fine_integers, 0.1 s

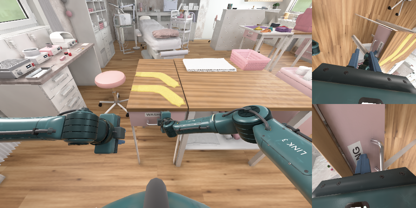R 645 -35 728, 84 16 -52, -52 -1 -85, 0. L 388 128 894, 50 -15 -85, 86 0 51, 28. Base. Head 0 40. Camera 113 0 1281, 77 0 -64, 0 -100 0
64513,-3512,72767,-16425,14859,-7534,0,38794,12757,89407,19010,18302,3639,2820,0,0,0,15,6996

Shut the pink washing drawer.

64513,-3612,72767,-16425,14859,-7534,23,38859,12750,89358,19017,18308,3628,2821,9,-7,1,11,6995
